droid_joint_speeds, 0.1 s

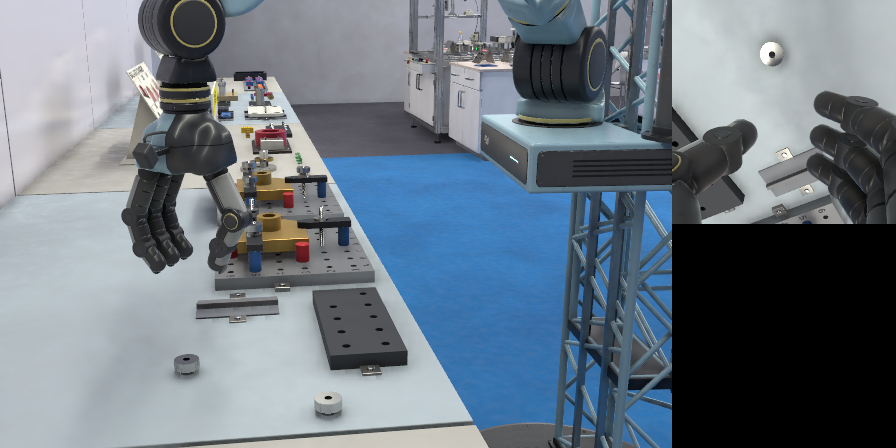R joints -50 45 -18 83 15 54 54, 665 481 137, 1 -1 -100, 90 -43 1, 44, tips 0 -35 176, 30 32 178, 0 33 178, -30 33 178. Torso joints 536. Base. Camera 522 1415 427, -4 -96 -27, -100 4 -1

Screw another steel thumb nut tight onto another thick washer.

[0.04, 0.32, 0.19, -0.33, -0.08, -0.03, -0.39, 0.71, 0.000, 0.000, 0.000, 0.000, 0.000, 0.000, 0.000, 0.000, 0.000, 0.000, 0.000, 0.000, 0.000, 0.000, 0.000, 0.00]
